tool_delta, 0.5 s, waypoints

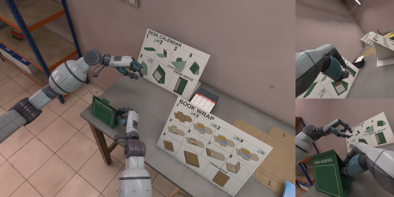R -126 898 581, -64 47 61, 51 -33 79, 0, tips 22 47 154, 30 67 155, 6 67 155. L -26 766 744, 64 76 -3, -76 64 2, 4, tips 22 -41 153, 24 -75 155, 8 -54 93. Base. Camera 958, 3 79 61, 100 -3 0

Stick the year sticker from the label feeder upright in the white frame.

R485450412486494508500t502524490i499486494m501492496 L520436564503497497501t500500500i500500500m500500500 B500500500
